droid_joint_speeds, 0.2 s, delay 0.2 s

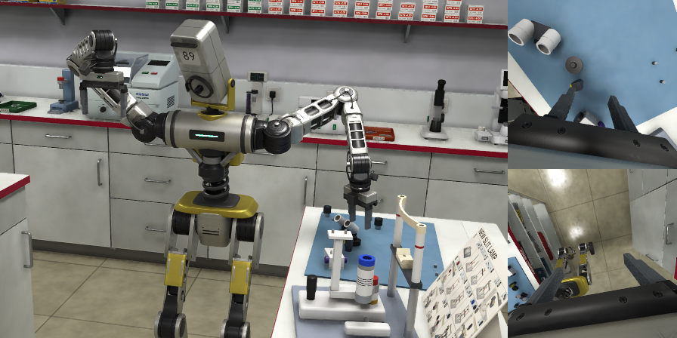R joints -5 132 43 103 -39 106 -140, 301 -269 483, 0 0 -100, 0 -100 0, 110. L joints 61 141 -97 130 -96 63 126, 60 515 125, -13 8 -99, 70 71 -4, 61. Torso joints 415. Base. Camera 2003 475 846, -95 -16 -28, -18 98 4

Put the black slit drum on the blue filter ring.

[0.00, 0.00, 0.00, 0.01, 0.00, -0.01, 0.00, 0.00, -0.26, -0.01, -0.43, 0.00, -0.31, -0.39, 0.74, 0.45, 0.002, 0.000, 0.000, 0.00]
